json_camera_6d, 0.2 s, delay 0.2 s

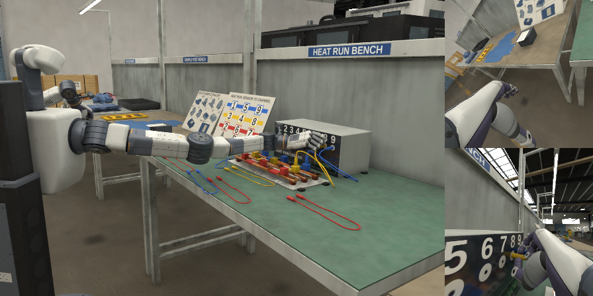R 400 -3 1387, 88 46 13, 39 -52 -76, 1, tips 18 36 106, 19 60 108, 7 44 70, -10 40 62, -21 40 55. L -680 -104 1747, 0 97 23, -16 23 -96, 96, tips 15 12 123, 21 -106 124, 4 -106 125, -13 -107 122, -28 -104 102. Base. Camera 1252, 0 -97 -23
{"right": {"position": [0.400, -0.003, 1.387], "rotation": [0.282, -0.718, 0.636, 0.386, -0.522, -0.761], "gripper": 0.001, "thumb": [0.018, 0.036, 0.106], "index": [0.019, 0.060, 0.108], "middle": [0.007, 0.044, 0.070], "ring": [-0.010, 0.040, 0.062], "little": [-0.021, 0.040, 0.055]}, "left": {"position": [-0.680, -0.104, 1.747], "rotation": [0.987, 0.038, -0.158, -0.162, 0.231, -0.959], "gripper": 0.096, "thumb": [0.015, 0.012, 0.123], "index": [0.021, -0.106, 0.124], "middle": [0.004, -0.106, 0.125], "ring": [-0.013, -0.107, 0.122], "little": [-0.028, -0.104, 0.102]}, "base": [0.000, 0.000, 0.000]}

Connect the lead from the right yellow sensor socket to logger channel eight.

{"right": {"position": [0.368, -0.027, 1.369], "rotation": [0.355, -0.673, 0.649, 0.411, -0.511, -0.755], "gripper": 0.008, "thumb": [0.018, 0.031, 0.106], "index": [0.018, 0.063, 0.107], "middle": [0.007, 0.044, 0.074], "ring": [-0.010, 0.040, 0.068], "little": [-0.021, 0.040, 0.058]}, "left": {"position": [-0.680, -0.104, 1.747], "rotation": [0.987, 0.038, -0.158, -0.162, 0.231, -0.959], "gripper": 0.096, "thumb": [0.015, 0.012, 0.123], "index": [0.021, -0.106, 0.124], "middle": [0.004, -0.106, 0.125], "ring": [-0.013, -0.107, 0.122], "little": [-0.028, -0.104, 0.102]}, "base": [0.000, 0.000, 0.000]}
